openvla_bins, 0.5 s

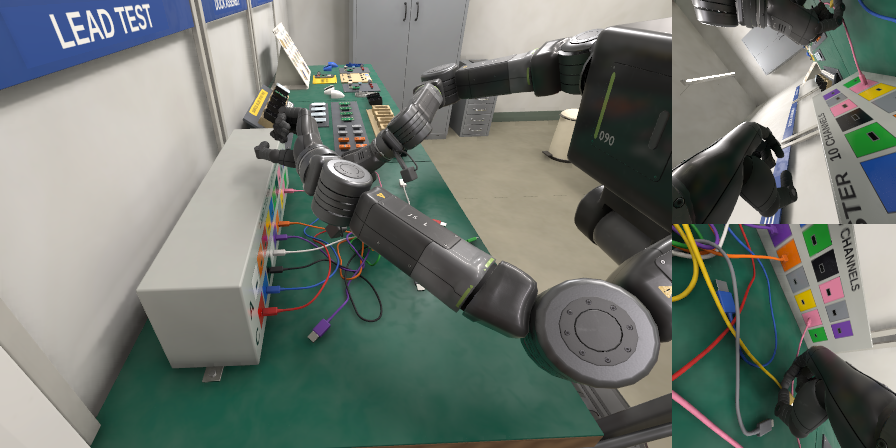R 42 -79 871, -4 50 87, -99 9 -10, 0, tips 17 38 107, 19 52 108, 6 45 63, -10 43 56, -22 41 51. L -125 -150 610, -91 -24 35, -41 69 -60, 10, tips 17 -29 106, 17 -65 108, 6 -43 75, -10 -40 66, -21 -39 60. Base. Camera 431, -2 -83 -56

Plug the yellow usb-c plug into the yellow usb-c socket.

130 130 124 127 78 93 0 128 125 129 128 130 129 128 128 129 128 128 128 129 128 129 128 128 128 128 128 128 26 128 128 128 128 128 128 128 128 128 128 128 128 128 128 128 128 128 128
